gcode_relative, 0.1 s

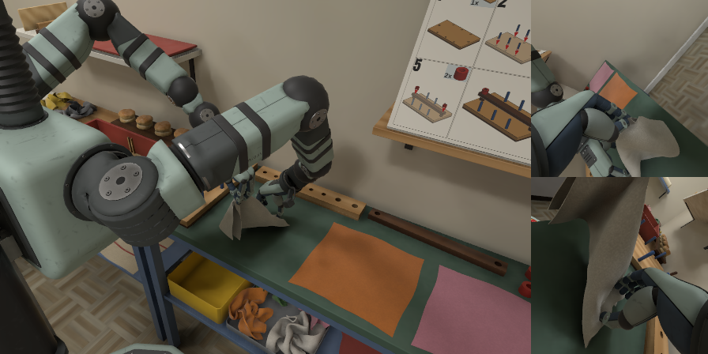R 491 -173 36, 1 1 -100, 1 100 1, 44, tips 12 11 104, 18 68 105, 3 68 105, -11 68 102. L 367 -160 159, -1 0 -100, 0 100 0, 0, tips 14 -39 101, 19 -46 107, 4 -44 104, -11 -38 102. Base. Camera -156 -570 694, 69 44 -58, 55 -84 2

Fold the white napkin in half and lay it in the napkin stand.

T1 G91 G1 X0.0 Y0.0 Z-3.0 A0.0 B0.0 C0.0 S44.6
